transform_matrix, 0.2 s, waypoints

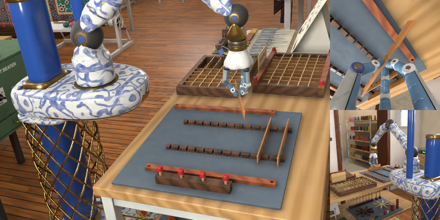R 562 61 108, 1 -1 -100, 94 35 1, 0, tips 0 -11 146, 6 3 145, -5 3 146. Base. Camera 871 -1139 671, -39 81 -44, 92 38 -12
matrix: -0.348 0.938 0.009 0.562 0.938 0.348 -0.006 0.061 -0.009 0.007 -1.000 0.108; gripper: 0.000; thumb: 0.000 -0.011 0.146; index: 0.006 0.003 0.145; middle: -0.005 0.003 0.146
base: 0.000 0.000 0.000

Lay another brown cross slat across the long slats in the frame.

matrix: -0.489 0.872 0.011 0.538 0.872 0.489 -0.006 0.113 -0.010 0.007 -1.000 0.108; gripper: 0.005; thumb: 0.000 0.003 0.138; index: -0.011 -0.006 0.133; middle: 0.012 -0.007 0.133
